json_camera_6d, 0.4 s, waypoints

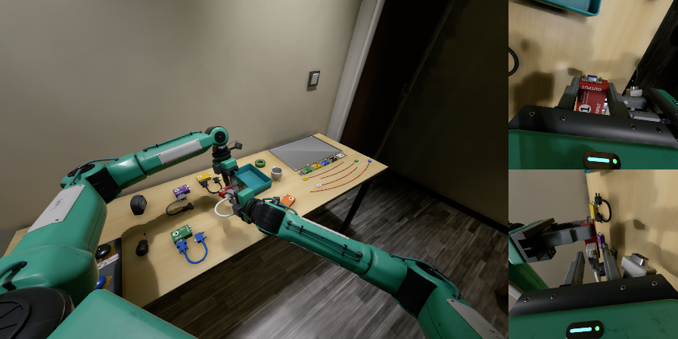R -84 100 653, -62 -17 77, 20 91 36, 30. L -90 71 707, 22 91 36, 61 16 -77, 44. Camera 599, 0 -80 -60
{"right": {"position": [-0.084, 0.100, 0.653], "rotation": [0.758, -0.379, 0.531, 0.201, 0.910, 0.363], "gripper": 0.030}, "left": {"position": [-0.090, 0.071, 0.707], "rotation": [0.759, -0.387, 0.524, 0.614, 0.156, -0.774], "gripper": 0.044}}

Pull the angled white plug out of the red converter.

{"right": {"position": [-0.084, 0.100, 0.653], "rotation": [0.758, -0.379, 0.531, 0.201, 0.910, 0.363], "gripper": 0.002}, "left": {"position": [-0.090, 0.070, 0.707], "rotation": [0.759, -0.386, 0.525, 0.614, 0.154, -0.774], "gripper": 0.031}}
